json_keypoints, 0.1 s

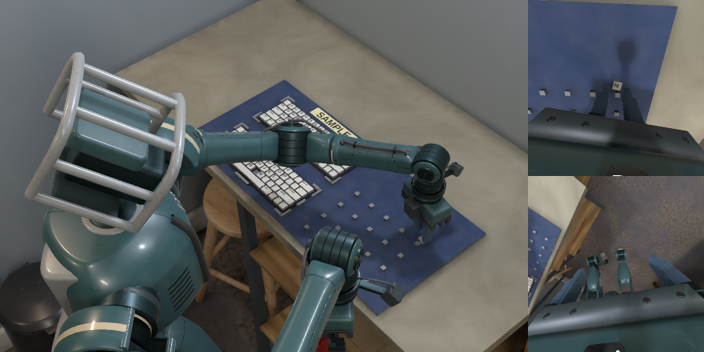R 390 -146 289, 0 0 -100, 0 -100 0, 110. L 578 263 40, -1 0 -100, 48 -87 0, 24. Base. Camera 385 -846 1395, -8 68 -72, 100 4 -7
{"right": {"points": [390.2, -146.0, 408.6, 390.3, -81.0, 288.6, 390.2, -211.0, 288.6]}, "left": {"points": [578.9, 263.8, 160.3, 588.7, 244.2, 40.2, 567.3, 282.7, 40.3]}, "base": [0.0, 0.0, 0.000]}

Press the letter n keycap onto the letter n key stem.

{"right": {"points": [390.2, -146.1, 408.6, 390.2, -81.0, 288.6, 390.1, -211.0, 288.5]}, "left": {"points": [581.3, 264.0, 159.1, 592.1, 244.7, 39.1, 570.8, 283.2, 39.1]}, "base": [-0.1, 0.0, 0.000]}
